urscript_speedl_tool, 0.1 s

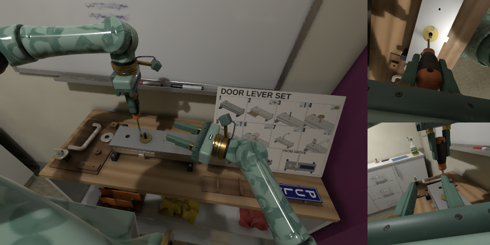R -23 361 338, -92 1 39, 39 -3 92, 44. L -159 347 442, 0 100 -1, -2 -1 -100, 32. Base. Camera 584, 1 69 72, 100 -1 0

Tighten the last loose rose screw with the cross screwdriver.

speedl(in_tool([0.000, 0.000, 0.000, 0.00, 0.00, 0.00]), a=5) # right
rq_move(154) # right
speedl(in_tool([-0.004, 0.000, 0.001, -0.04, 0.03, 1.95]), a=5) # left
rq_move(255) # left
set_base([0.000, 0.000, 0.00])
